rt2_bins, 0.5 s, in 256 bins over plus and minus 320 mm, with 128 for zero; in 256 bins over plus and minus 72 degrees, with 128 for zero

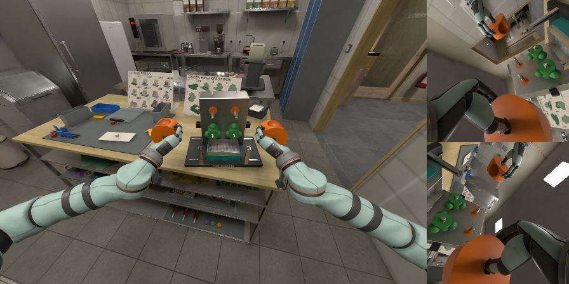R 564 -167 257, 98 -18 -11, 21 85 49, 33, tips 13 13 105, 18 58 105, 3 57 106. L 563 157 260, 98 18 -10, -21 85 -49, 33, tips 10 -12 104, 13 -57 105, 2 -57 105. Base. Camera 156 -1 548, 78 3 -63, 3 -100 -1

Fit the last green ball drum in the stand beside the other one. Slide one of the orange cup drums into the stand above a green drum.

0 128 128 128 128 128 128 199 127 128 128 128 128 128 128 128 128 128 128 128 128 128 128 198 128 128 128 128 128 128 128 128 128 128 110 130
